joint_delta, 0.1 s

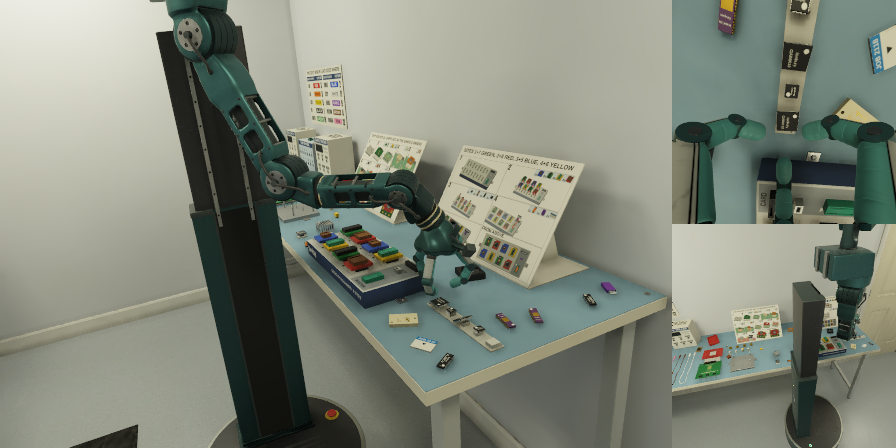R joints -49 18 73 16 -55 155, 368 369 43, -1 -1 -100, -35 -94 1, 45, tips 0 -31 136, 26 15 136, -26 15 136. Torso joints 833. Base. Camera 1128 -81 509, -91 28 -32, 33 94 -11

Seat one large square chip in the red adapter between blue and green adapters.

R508501462495547501499t500500500i500500500m500500500 B500500500
